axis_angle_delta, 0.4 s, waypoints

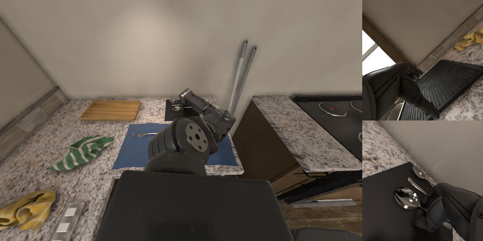R 100 -773 927, 0 0 -100, 18 -98 0, 9, tips 14 24 91, 14 54 92, 5 36 62, -8 33 56, -18 33 50. L 418 229 1023, 53 -1 -85, -85 0 -53, 81, tips 13 10 103, 18 -89 104, 3 -90 105, -11 -90 102, -24 -88 86. Base. Head -86 46. Camera 56 -82 1512, 5 -69 -72, -100 -7 0

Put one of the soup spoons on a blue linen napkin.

right position: 0.1 -0.2 0.1; rotation: -0.04 0.01 1.00 4.3; thumb: 0.0 0.0 0.0; index: 0.0 0.0 0.0; middle: 0.0 0.0 -0.1; ring: 0.0 0.0 0.0; little: 0.0 0.0 -0.1
left position: 0.0 0.0 0.0; rotation: -0.93 -0.37 0.03 0.2
base: 0.0 0.0 0.0
